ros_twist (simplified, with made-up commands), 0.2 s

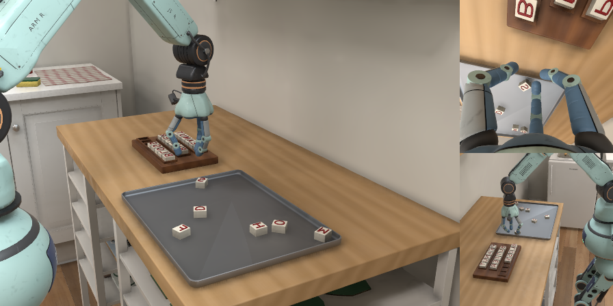R 487 178 957, -1 1 -100, 96 -27 -1, 32, tips 0 -41 147, 13 8 147, -13 7 147. Base. Camera 1 -952 1377, 43 84 -33, 89 -46 -1

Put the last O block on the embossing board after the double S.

twist: {linear: {x: 0.033, y: -0.287, z: 0.000}, angular: {x: 0.00, y: -0.02, z: -0.39}}
gripper: {position: 0.032}
thumb: {thumb_x: 0.000, thumb_y: 0.000, thumb_z: 0.000}
index: {index_x: 0.000, index_y: 0.000, index_z: 0.000}
middle: {middle_x: 0.000, middle_y: 0.000, middle_z: 0.000}
cmd_vel: {linear: {x: 0.000, y: 0.000}, angular: {z: 0.00}}
